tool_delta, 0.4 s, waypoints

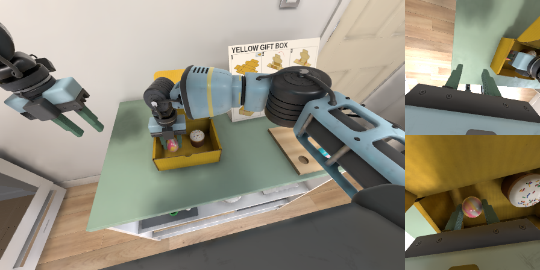R -111 421 305, -1 100 -7, 99 2 15, 43. L -296 265 243, 14 99 4, 97 -14 19, 44. Base. Head -12 50. Camera 452, 0 77 64, 100 0 0

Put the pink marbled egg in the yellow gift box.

R500500500500500500513 L500500500 B500500500 E499500
